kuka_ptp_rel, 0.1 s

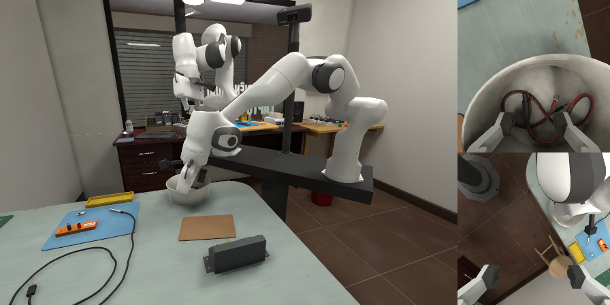R joints 14 -13 4 133 13 52 83, 530 -181 292, 10 21 -97, 94 29 16, 80. L joints 24 51 11 82 -3 33 -207, 706 -65 40, 16 -24 -96, -86 -52 -1, 46. Camera 1158 407 373, -80 -52 -30, -55 84 0

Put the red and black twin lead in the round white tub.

R: PTP_REL {A1 0.00, A2 0.05, A3 0.02, A4 -0.05, A5 -0.02, A6 0.01, A7 0.03}
L: PTP_REL {A1 -1.95, A2 -0.77, A3 2.22, A4 0.79, A5 -2.54, A6 0.33, A7 1.39}
